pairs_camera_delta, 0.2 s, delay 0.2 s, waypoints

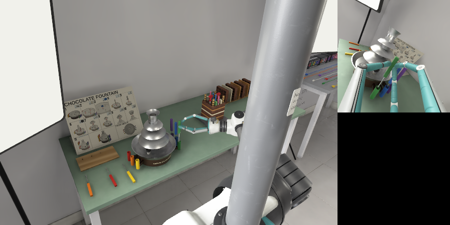R 65 67 1276, -98 -2 19, 17 -52 84, 7, tips 0 -14 199, 5 6 198, -6 6 197. Base. Camera 907, 1 -85 -52

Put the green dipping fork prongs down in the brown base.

position x=-5 y=+33 z=+21 rotation rx=-0.2 ry=+0.5 rz=-0.7 grip=-7 thumb thumb_x=+0 thumb_y=+11 thumb_z=-4 index index_x=-8 index_y=-7 index_z=-4 middle middle_x=+7 middle_y=-8 middle_z=-4 | base forward=+0 left=+0 turn_left=+0.0
